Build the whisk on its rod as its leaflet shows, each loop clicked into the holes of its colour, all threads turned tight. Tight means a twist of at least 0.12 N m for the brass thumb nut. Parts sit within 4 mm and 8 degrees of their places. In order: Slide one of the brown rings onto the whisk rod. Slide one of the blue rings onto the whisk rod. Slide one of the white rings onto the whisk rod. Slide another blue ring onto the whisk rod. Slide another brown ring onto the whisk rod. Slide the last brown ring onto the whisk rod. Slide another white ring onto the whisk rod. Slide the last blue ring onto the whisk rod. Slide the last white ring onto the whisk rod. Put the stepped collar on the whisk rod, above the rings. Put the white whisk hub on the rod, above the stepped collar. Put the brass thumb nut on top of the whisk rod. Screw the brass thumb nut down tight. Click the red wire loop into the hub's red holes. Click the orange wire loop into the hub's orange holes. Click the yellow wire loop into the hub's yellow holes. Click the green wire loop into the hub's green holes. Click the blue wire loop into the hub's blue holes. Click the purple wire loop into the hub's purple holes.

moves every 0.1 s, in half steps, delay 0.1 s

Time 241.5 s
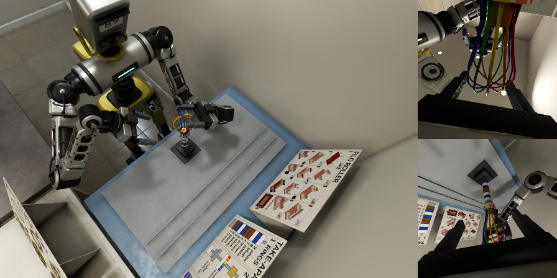C564 R457679347568570520472500596100e382694306 L484666356417457464545488412080e480723417

hold
hold
L500502500
L500504500504502501520
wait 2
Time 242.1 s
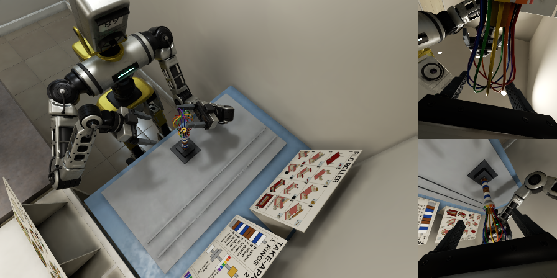C564 R457679347568570520472500596100e382694306 L484666356417457464545488411080e480723417

L498500502502500502500
hold
hold
hold
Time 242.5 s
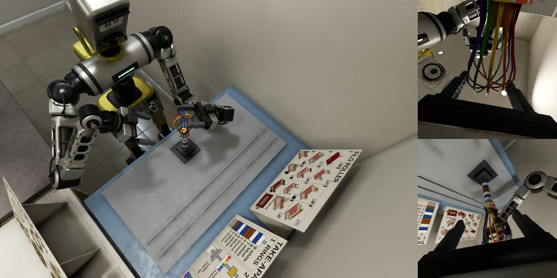C564 R457679347568570520472500596100e382694306 L484666356417457464545488411100e480723417

hold
hold
hold
L517494507
L537486517
